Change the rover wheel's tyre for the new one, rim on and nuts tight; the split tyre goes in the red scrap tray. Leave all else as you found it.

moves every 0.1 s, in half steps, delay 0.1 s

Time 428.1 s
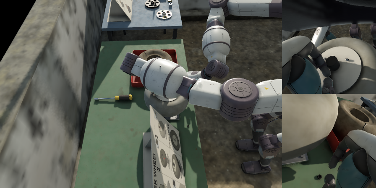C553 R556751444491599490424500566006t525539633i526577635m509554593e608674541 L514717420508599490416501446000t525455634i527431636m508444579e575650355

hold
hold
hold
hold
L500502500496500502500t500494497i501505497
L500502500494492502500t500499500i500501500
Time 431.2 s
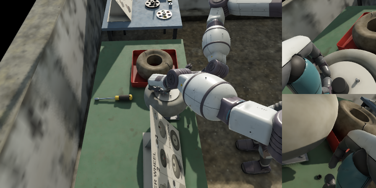C553 R556751444491599490424500566006t525539633i526577635m509554593e608673541 L515717418508599512585500447000t524453634i527428636m509445593e590623306

L500500500500502500500t501495496i501509496m500501496
Lt502493496i502511495
L500500500t501491496i502511495m500500496
Lm500500496
L500502500500514500500m500500496
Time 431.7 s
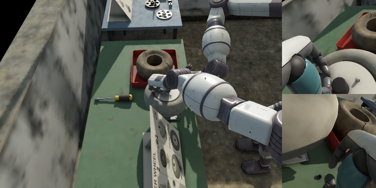C553 R556751444491599490424500566006t525539633i526577635m509554593e608674541 L515717419508599512584500446000t524453633i528429636m509446588e590623306

L500502500500532500500t501491495m500500496
L498502502500544500500m500500496
L498502502500546500500e498564492
L498502502500548500500m500500496
L498502502500556500500
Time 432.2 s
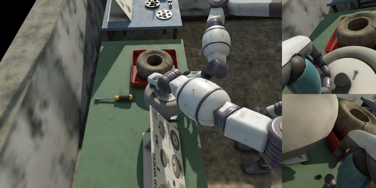C553 R556751444491599490424500566006t525539633i526577635m509554593e608674541 L514717419510599508565500424000t524454633i528429636m509446583e589631305

L498502502502562500500
L498502502502564498500m500498498e481554541
L498502504500572498500
L498502506498582500500e464536585
L500504506498590498500
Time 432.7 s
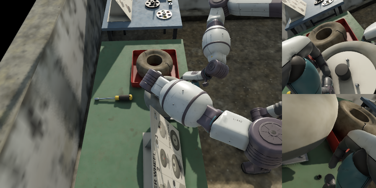C553 R556751444491599490425500566006t525539633i526577635m509554593e608674541 L514717419513599502511500401000t524454633i528429636m509444579e585647314

L500504506498600498500e460514631
L500504506498606498500
L502504506496606500500e470494653
L502502506496582500500
L502502504496540498500
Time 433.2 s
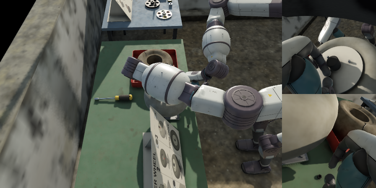C553 R556751444491599490424500566006t525539633i526577635m509554593e608674541 L514717420508599491422500438000t524454633i528430636m509444578e576651347

hold
hold
hold
L500500500500500500500
hold
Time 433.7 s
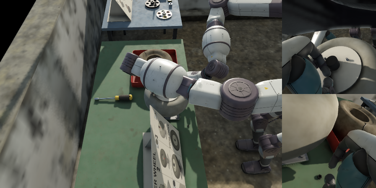C553 R556751444491599490424500566006t525539633i526577635m509554593e608674541 L514717420508599489416501446000t525454633i527430636m509444578e575651355

hold
hold
Lt500494497i501506497
L500502498498492502500t500499500i500501500
L498502498498456502500t500501500i500499500
L496504494498418500500e517506391
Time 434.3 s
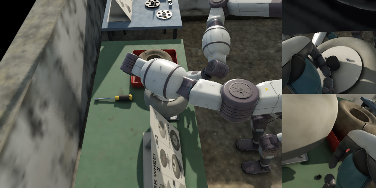C553 R556751444491599490424500566006t525539633i526577635m509554593e608674541 L514717421508599489420499440000t525455634i527431636m509444578e575651354

L498502490502398500500t500501500i500498500
L500500490504394500500t501501500i500498500e536496351
L500500492504400502500t501503500i500497500e542486365
L500498494504406502500t500502500e543478385
L502498496504418502500
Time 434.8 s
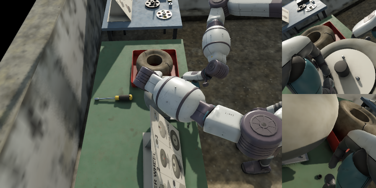C553 R556751444491599490424500566006t525539633i526577635m509554593e608674541 L514717419514599498499498400001t525457633i527427636m509444578e582649322

L504500496504430502500t499500500i499499500m500501506
L502500496504436502500m500502509e525450447
L502500496502440502500m500501510
L502498498502444502500m500501508e512422484
L502498500502448504500m500501504
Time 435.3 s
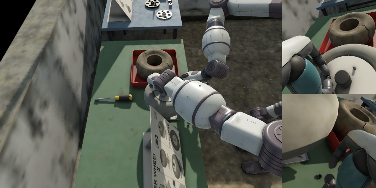C553 R556751444491599490424500566006t525539633i526577635m509554593e608674541 L514717419512599507559499419002t524458634i527426636m509446588e589638306

L504498498500452502500i500501500m500500503e506450498
L506502498500454500500e504494494
L500500498500466502500m500499502
hold
hold
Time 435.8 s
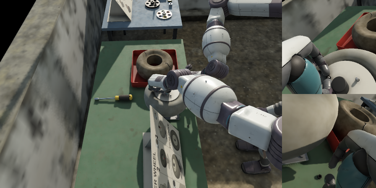C553 R556751444491599490424500566006t525539633i526577635m509554593e608674541 L515717418507599512585500447001t524458633i527426636m509446592e590628304

hold
Lt500497500i500503500
Lt501495500i501505500
Li501506500
Lt500496500i500500499
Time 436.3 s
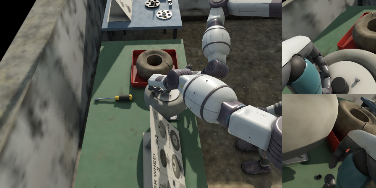C553 R556751444491599490424500566006t525539633i526577635m509554593e608674541 L515717418507599512585500447000t524455633i527429636m509445593e590628304

L502502500500502500500t500500499
L502502500t501497498i501505497m500500499
Lt502495497i502509497m500501496
Lt501495497
L502502500498502500500t501493497i501509496m500500496
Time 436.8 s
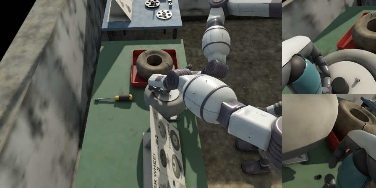C553 R556751444491599490424500566006t525539633i526577635m509554593e608674541 L514717418507599512584500446000t524454633i528429636m509446590e590628304

L502502502498506500500t501492496i501510495m500500496
L502502502500522500500t501491495m500500496e498496504
L500502502500538500500m500500496
L498502502500546500500m500500496e498552496
L498502502500548498500m500500496
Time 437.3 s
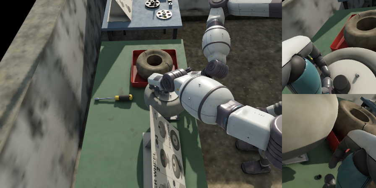C553 R556751444491599490424500566006t525539633i526577635m509554593e608674541 L514717419509599509572500430000t524454633i527430636m509446584e590628305

L498502500500554498500
L500502502500560500500m500499497
L500502502502562500500
L498502504500566498500
L498504504500578498500e468538577
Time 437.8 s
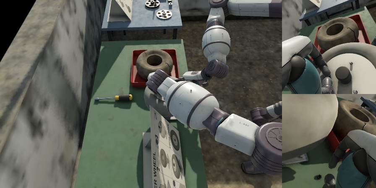C553 R556751444491599490425500566006t525539633i526577635m509554593e608674541 L514717419513599504526500403000t524454633i527430636m509445580e588645309

L500504506500586498500
L500504506498596498500
L500504506498604500500e460504641
L502504506498606500500
L502502506496598500500
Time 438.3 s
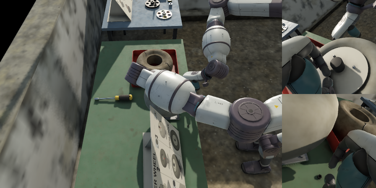C553 R556751444491599490424500566006t525539633i526577635m509554593e608674541 L514717420510599494442501419000t524454633i527430636m509445579e578653336

L502502504494562498500
hold
L500502500496504500500
hold
hold
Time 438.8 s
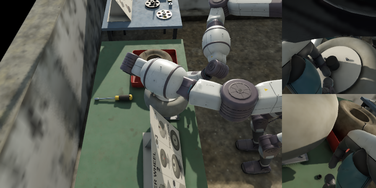C553 R556751444491599490424500566006t525539633i526577635m509554593e608674541 L514717420507599489416500446000t525455633i527430636m509445579e575652355

Lt500492496i501507496m500499499
L500502500500492500500t500497499i500502499m500500499e500494490
L498504498500456500500t500501500i500499500m500501500e506498442
L496504494498416502500m500501501
L498502492500396502500t500501500i500498500e526506355
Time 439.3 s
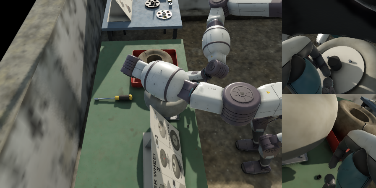C553 R556752444491599490424500566006t525539633i526577635m509554593e608674541 L514717421510599489430499428000t525455633i527430635m509445579e576651350

L498500490502394502500t501501500i500498500e538498351
L500498492504398502500t501503500i500497500e542490363
L502498494506404502500i499498500e543472381
L502498494506416502500t499501500e537454407
L502498496504428502500i499498500m500500501
